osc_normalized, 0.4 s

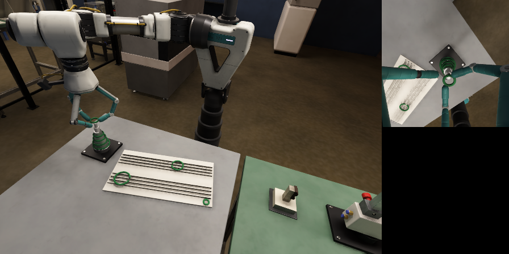R 556 -251 110, 0 0 -100, -92 -39 0, 30, tips 0 -22 166, 19 10 167, -19 11 167. Camera 888 196 530, -73 -26 -63, -40 92 8

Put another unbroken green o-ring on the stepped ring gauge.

[0.007, 0.003, -0.120, 0.000, 0.000, 0.000, 0.68, 0.000, 0.000, 0.000, 0.000, 0.000, 0.000, 0.000, 0.000, 0.000]
